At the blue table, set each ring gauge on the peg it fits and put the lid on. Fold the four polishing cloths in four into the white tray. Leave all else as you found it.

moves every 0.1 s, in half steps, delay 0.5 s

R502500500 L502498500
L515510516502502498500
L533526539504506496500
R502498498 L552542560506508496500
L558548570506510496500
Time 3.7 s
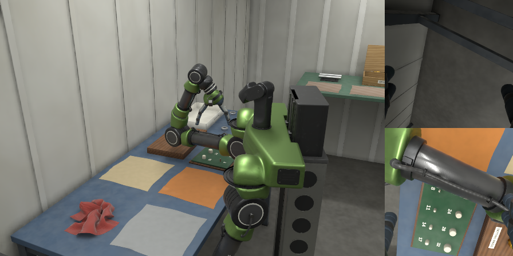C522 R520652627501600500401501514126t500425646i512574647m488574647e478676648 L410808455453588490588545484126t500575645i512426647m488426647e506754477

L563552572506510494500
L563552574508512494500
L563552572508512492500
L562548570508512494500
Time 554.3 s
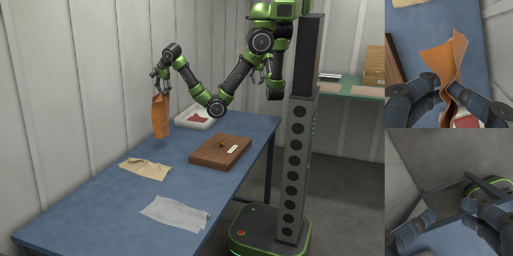C522 R608665851501600499574499432030t500476646i512523647m488523647e622660770 L458634682497600503428496569000t500505643i512494645m488494645e526646667

L529496591504520502500
L531496591504520502500
L533498589504522502500
L535498589502524502500
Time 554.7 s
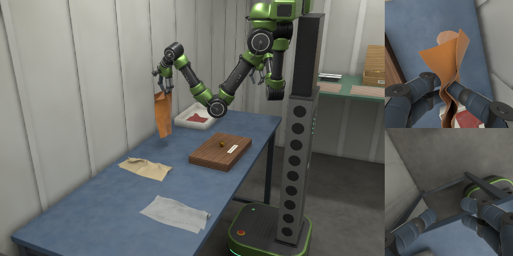C522 R608665851501600499574499432030t500476646i512523647m488523647e622660770 L461634692496600504433494574000t500505643i512494645m488494645e528647670

L537498587502528502500
L539498587500530500500
L541498587500530500500
L543498585500530498500
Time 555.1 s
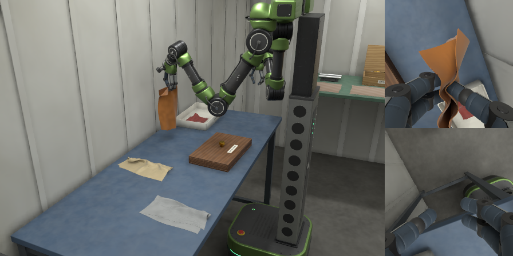C522 R608665851501600499574498432030t500476646i512523647m488523647e622660770 L466633708495600507443492582000t500505643i512494645m488494645e530647676

L543498585500530500500
L543498585500532500500
L543498585500532500500
L543500583500532498500
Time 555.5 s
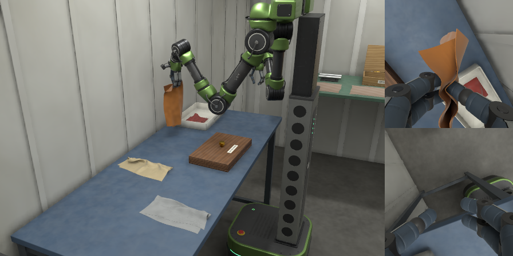C522 R608665851501600499574498432030t500476646i512523647m488523647e622660770 L473633724496600508457491590000t500505643i512494645m488494645e531647682

L541500579500530498500
L539500573500528500500
L538500567500524500500
L538502561498522500500
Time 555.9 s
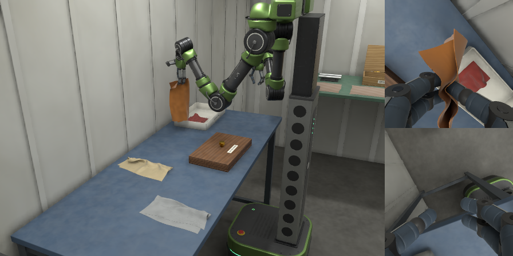C522 R608665851501600499574498432030t500476646i512523647m488523647e622660770 L480633739497600508475492596000t500505643i512494645m488494645e533646689

L538500559498520500500
L536502557498520500500
L536502557498522500500
L536502557498522500500
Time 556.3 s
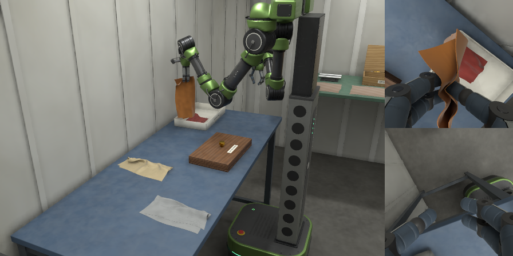C522 R608665852501600499574498432030t500476646i512523647m488523647e622660770 L487633753499600507492493599000t500505643i512494645m488494645e533644696

L536500557498522500500
L536502555498520500500
L534502553498520500500i500512494
L530504549498518500500
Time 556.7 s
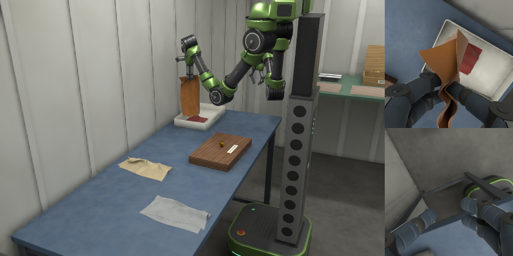C522 R608665852501600499574498432030t500476646i512523647m488523647e622660770 L493634764500600505504495600000t500505643i512494645m488494645e535642702

L526506545498516500500
L521508539498512500500
L519508535500510500500
L517510531500510500500
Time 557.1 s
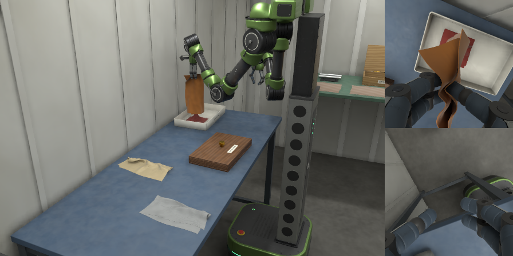C522 R608665852501600499574498432030t500476646i512523647m488523647e622660770 L499634774500600503517497598000t500505643i512494645m488494645e537640708

L517512529500510500500
L517510529500508502500
L517510531500508502500
L515510531500508502500
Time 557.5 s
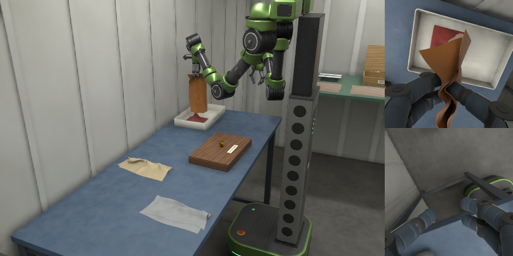C522 R608665852501600499574498432030t500476646i512523647m488523647e622660770 L504636782501600502526498596000t500505643i512494645m488494645e538638713

L515510531498510500500
L515510529498510500500
L515510527500508500500
L511506520
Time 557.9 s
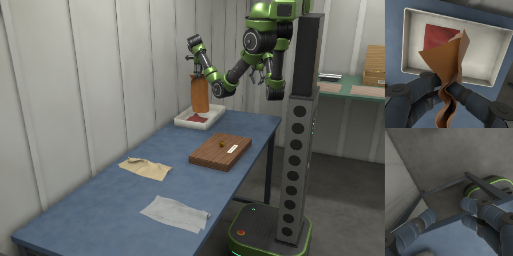C522 R608665852501600499574498432030t500476646i512523647m488523647e622660770 L507638788500600501532499595000t500505643i512494645m488494645e539637715

hold
hold
L502498496
hold
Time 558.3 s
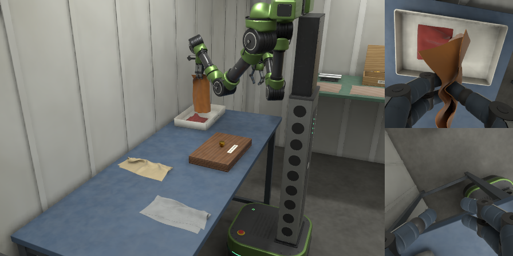C522 R608665852501600499574498432030t500476646i512523647m488523647e622660770 L509640794500600500537500593000t500505643i512494645m488494645e540635718

hold
hold
hold
hold
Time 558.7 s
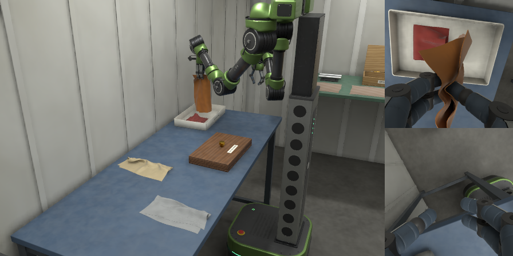C522 R608665852501600499574498432030t500476646i512523647m488523647e622660770 L510641796500600500538500593000t500505643i512494645m488494645e541634720

hold
hold
hold
L502508498498502500500
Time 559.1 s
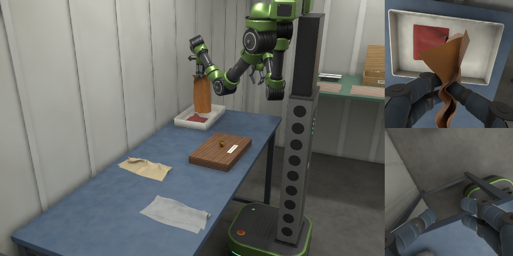C522 R608665852501600499574498432030t500476646i512523647m488523647e622660770 L510641796500600500538500593000t500505643i512494645m488494645e541635719

L504518502498504500500
L506526506500506500500
L506528510
L508526512
